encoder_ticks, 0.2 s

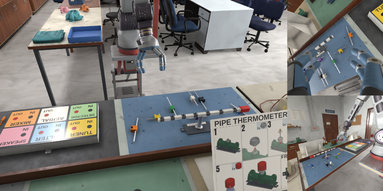R joints -4 11 133 14 7 115, 696 42 232, 48 6 -87, -48 -81 -32, 89, tips 18 -55 147, 18 50 147, -18 50 147, -18 -50 147. Torso joints 538. Base. Camera 1507 -142 681, -80 14 -59, 18 98 0
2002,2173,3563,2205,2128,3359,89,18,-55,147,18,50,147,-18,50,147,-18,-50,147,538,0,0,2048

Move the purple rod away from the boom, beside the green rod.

1944,2224,3574,2248,2050,3307,73,18,-48,147,18,39,147,-18,39,147,-18,-39,147,538,0,0,2048
